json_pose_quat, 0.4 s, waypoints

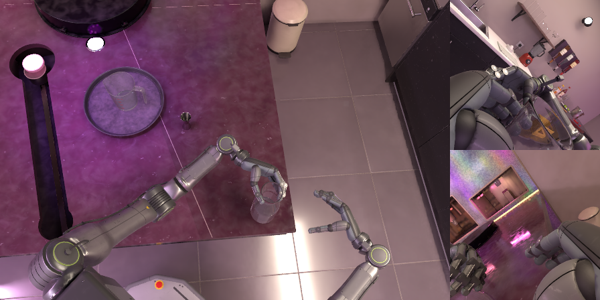R 749 -190 182, -42 85 -31, 89 45 5, 114, tips 18 -13 147, 25 124 148, 5 124 150, -15 126 145, -34 123 122. L 669 -40 229, -64 -76 -9, -76 65 0, 44, tips 17 -25 148, 24 -86 149, 4 -87 149, -15 -95 144, -32 -104 130. Camera 271 -93 1479, 32 21 -92, 64 -76 5
{"right": {"position": [0.749, -0.190, 0.182], "rotation": [0.491, -0.411, -0.697, -0.323], "gripper": 0.114, "thumb": [0.018, -0.013, 0.147], "index": [0.025, 0.124, 0.148], "middle": [0.005, 0.124, 0.150], "ring": [-0.015, 0.126, 0.145], "little": [-0.034, 0.123, 0.122]}, "left": {"position": [0.669, -0.040, 0.229], "rotation": [0.613, 0.311, -0.668, 0.284], "gripper": 0.044, "thumb": [0.017, -0.025, 0.148], "index": [0.024, -0.086, 0.149], "middle": [0.004, -0.087, 0.149], "ring": [-0.015, -0.095, 0.144], "little": [-0.032, -0.104, 0.130]}}

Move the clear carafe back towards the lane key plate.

{"right": {"position": [0.749, -0.189, 0.182], "rotation": [0.490, -0.412, -0.697, -0.322], "index": [0.025, 0.125, 0.148], "little": [-0.034, 0.124, 0.122]}, "left": {"position": [0.668, -0.039, 0.233], "rotation": [0.611, 0.314, -0.669, 0.285], "gripper": 0.030, "thumb": [0.021, -0.055, 0.140], "index": [0.024, -0.069, 0.145], "middle": [0.005, -0.077, 0.146], "ring": [-0.015, -0.092, 0.145], "little": [-0.032, -0.103, 0.130]}}
